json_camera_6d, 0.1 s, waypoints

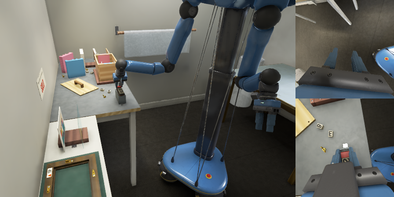R -213 -99 1427, -19 52 83, 94 -15 30, 27. L 505 128 837, -11 99 -1, -30 -3 95, 44. Base. Camera 717, 2 -87 -49
{"right": {"position": [-0.213, -0.099, 1.427], "rotation": [-0.280, -0.842, 0.460, 0.941, -0.147, 0.305], "gripper": 0.027}, "left": {"position": [0.505, 0.128, 0.837], "rotation": [-0.949, -0.107, -0.297, -0.296, -0.025, 0.955], "gripper": 0.044}, "base": [0.000, 0.000, 0.000]}

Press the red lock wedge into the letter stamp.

{"right": {"position": [-0.213, -0.093, 1.429], "rotation": [-0.281, -0.842, 0.460, 0.941, -0.147, 0.305], "gripper": 0.000}, "left": {"position": [0.505, 0.128, 0.837], "rotation": [-0.948, -0.111, -0.299, -0.297, -0.033, 0.954], "gripper": 0.044}, "base": [0.000, 0.000, -0.001]}
